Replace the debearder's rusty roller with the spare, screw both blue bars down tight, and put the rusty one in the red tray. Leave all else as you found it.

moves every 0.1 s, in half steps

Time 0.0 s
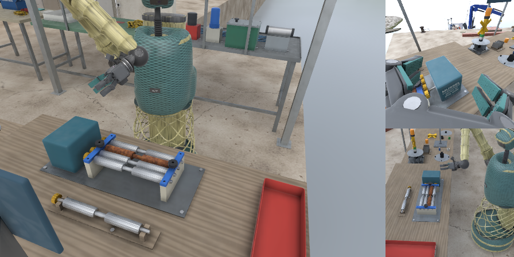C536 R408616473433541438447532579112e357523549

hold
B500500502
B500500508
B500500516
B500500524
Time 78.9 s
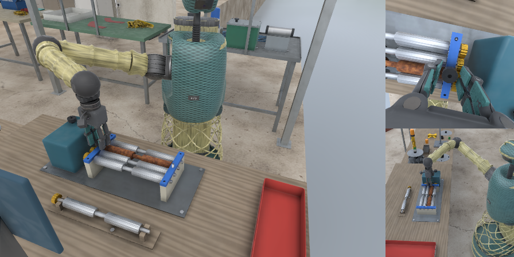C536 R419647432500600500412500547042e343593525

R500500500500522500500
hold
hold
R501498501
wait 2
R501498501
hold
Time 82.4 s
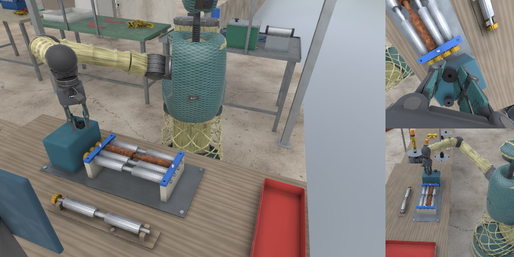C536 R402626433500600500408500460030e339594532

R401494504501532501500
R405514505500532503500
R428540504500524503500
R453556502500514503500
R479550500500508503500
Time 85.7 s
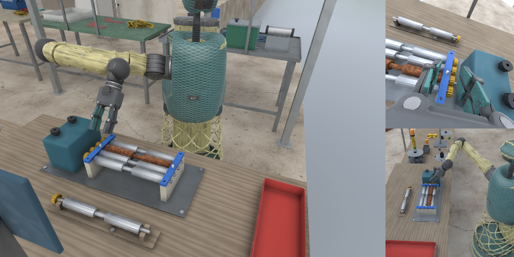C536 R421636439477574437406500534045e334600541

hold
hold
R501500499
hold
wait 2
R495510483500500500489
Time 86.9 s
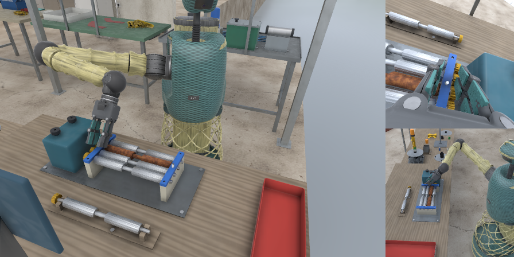C536 R418647430478575437405500533034e335603538

R500526500
hold
hold
hold
hold
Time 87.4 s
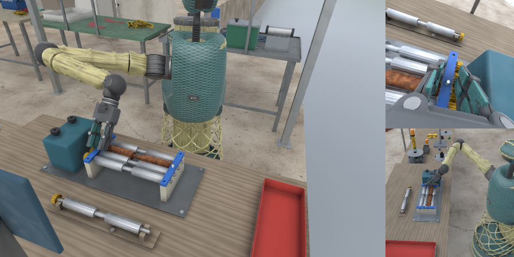C536 R418649430478574437405500533034e334604538

R500500500500500500466
hold
hold
hold
R503494500
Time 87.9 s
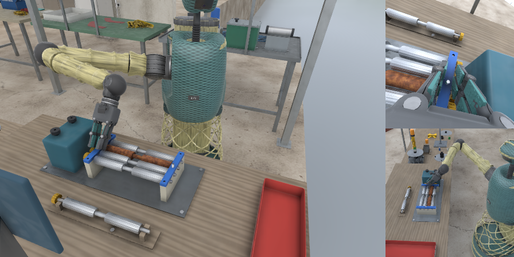C536 R418649430478574437406500533021e334604538

R503478500
R503464500
R500458500
R499454501
R490440504
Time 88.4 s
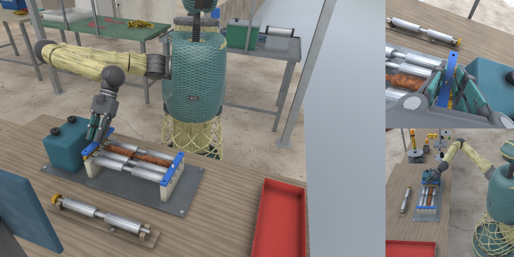C536 R418639430478574437405500533021e335601538

R478430509e493498522
R457432518
R435450524
R422474527
R425502528
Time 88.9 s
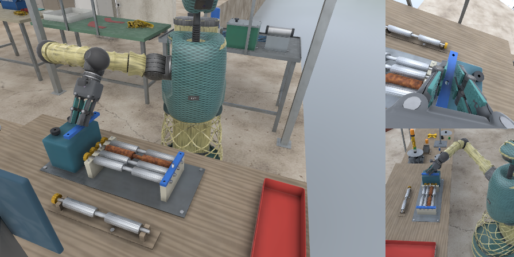C536 R402626436478574437405500533021e330606551

R445528520
R468544513
R488540505
R497524503
R499508501500502500500
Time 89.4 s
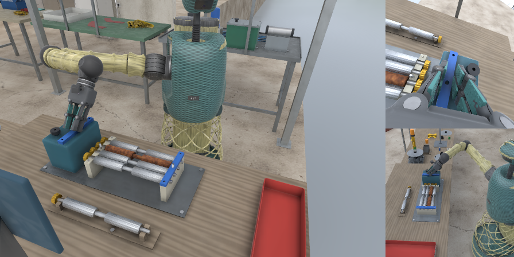C536 R396634438478574437406500533021e327615559

hold
R503500500
hold
R504500499500500500513
hold
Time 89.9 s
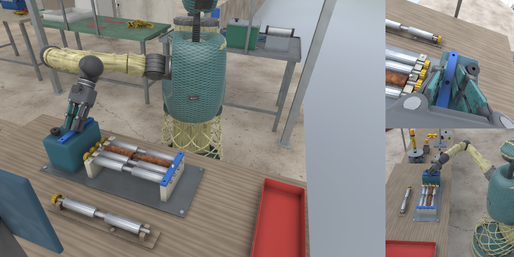C536 R396635438478574437406500533031e327615559

R501500499
hold
hold
hold
R501484501
R507468499
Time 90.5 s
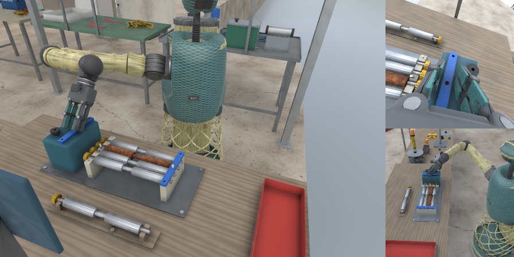C536 R396632438478574437406500533034e327614559

R531452493
R562450485500500500503e521446446
R587462477e532432428
R600482474e539430418
R606494474e547432414
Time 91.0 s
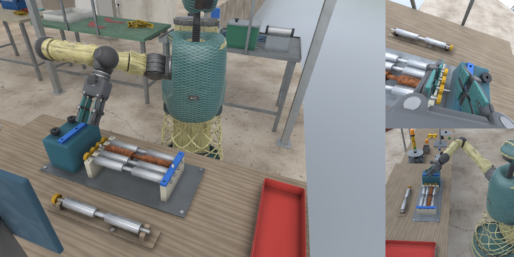C536 R416623433478574437406500534037e333600544

R609502474e551438413
R609506474e558442412
R607508473500498500503e562446414
R607512473e566450415
R606514474e573452417
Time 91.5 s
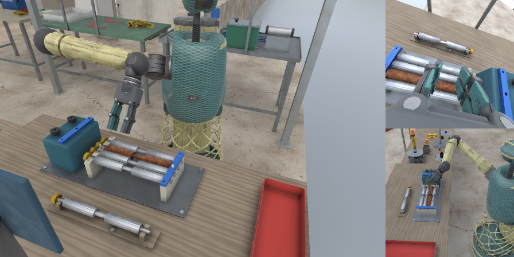C536 R445626426477574437406500533040e350584520

R606514474e575460419
R606516474e580466419
R606518474e584470420
R605520475500500500503e590474424
R605522475e588480428
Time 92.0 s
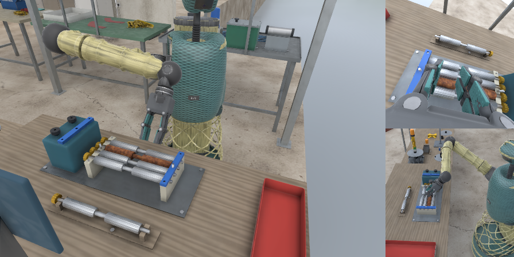C536 R473631419477574437406499534043e373574498

R602522475499498499504e588488433
R590524477e578494443
R572522484e564500455
R541514492
hold
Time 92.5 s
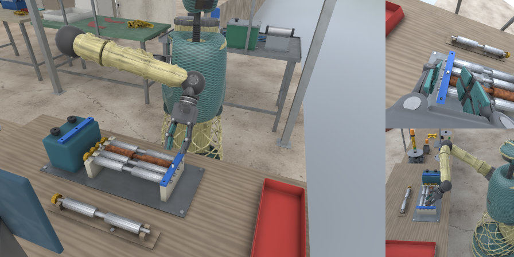C536 R492636414478574437406500533044e392572484

hold
R497500500500500500500
R499502496500500500490
R495510483
R489520467
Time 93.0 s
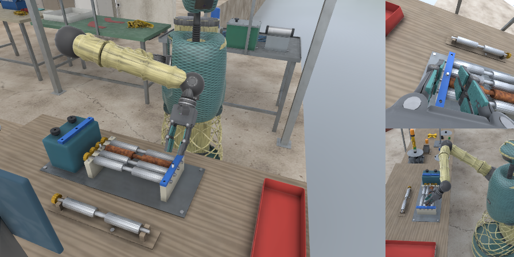C536 R490637412478574437406500533034e391572484

R488532460e496524487
R487542465e495530486
R491546481e496526487
R496542496e499520490
R501524501
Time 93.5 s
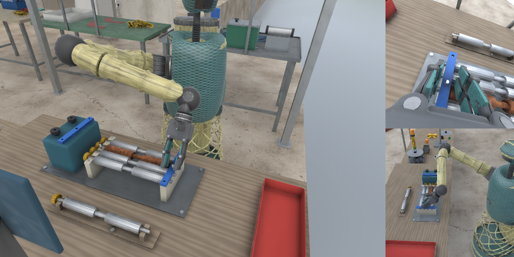C536 R488648406478574437406500533034e391579480

hold
hold
R501500501
R503500500500500500466
hold
hold
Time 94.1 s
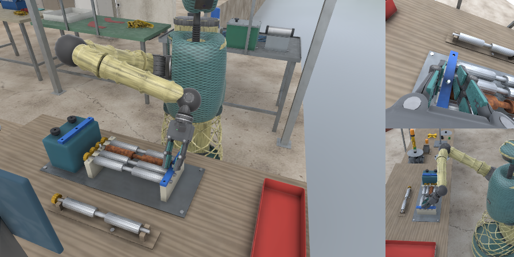C536 R488648406478574437406500533021e391579480

hold
R500498500
R500484500
R500468500
R501458501e498486510
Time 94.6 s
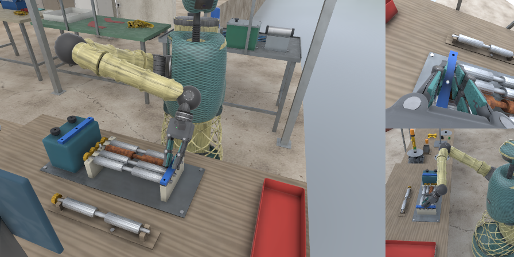C536 R488645405478574437406500533021e391577481

R506456500e501486507
R529454490e526480496
R556456481e553476481
R572500478e567494466
R566552478e566518456
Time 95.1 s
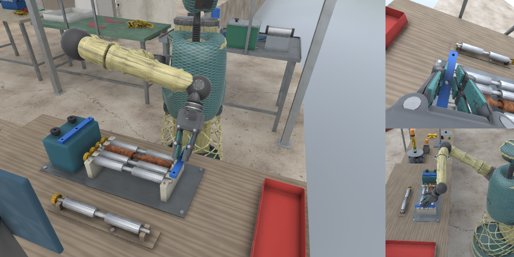C536 R499636402478575437406500533021e400573478

R543592482e547540457
R526606490e529548463
R514610498e521552467
R508600500e515548472
R503572500500500500500e508536482
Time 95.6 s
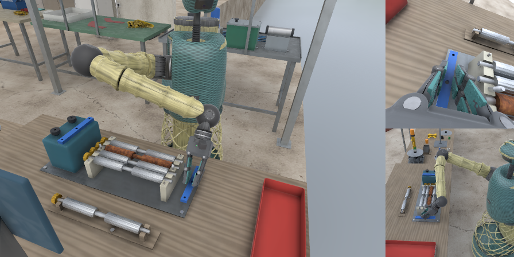C536 R506663399478574437406500533021e409585468

R501538501
R500514503
hold
hold
R500506500500500500513
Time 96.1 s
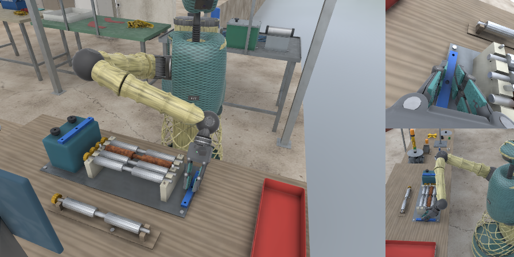C536 R506668400478574437406500533021e410587467

hold
R499502499
hold
hold
hold
R499478499
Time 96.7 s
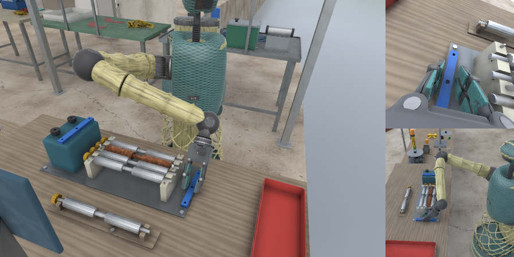C536 R506668400478574437406500533034e410587467

R497454500e491480511
R499434501e489472515
R500426500e494466517
R503422500e498464518
R499422501503502500503e496466520
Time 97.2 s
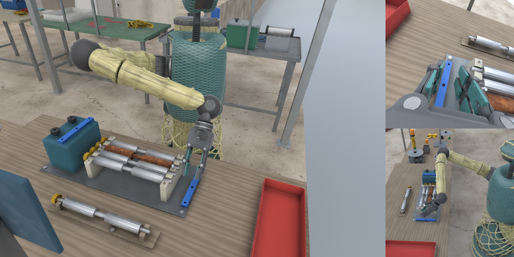C536 R506650400478574437406500533034e408580471

R484416509510516496500e495464521
R467414517517532492508e495464521
R448432526520552487500e491474517
R430458534522568485507e485486513
R415480540519580485500e478494515
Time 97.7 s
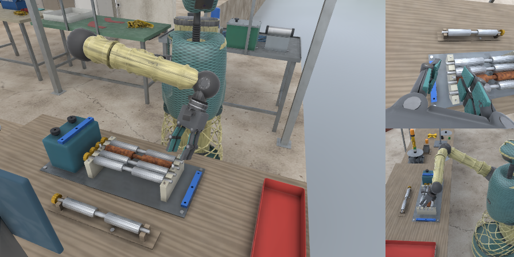C536 R493632406465586463428501570049e405572476

R406494545512590489506e471498516
R400504548504596499500e474496516
R402510546498596510506
R412516543499588523500e517448525
R422520539500576530503e554414532
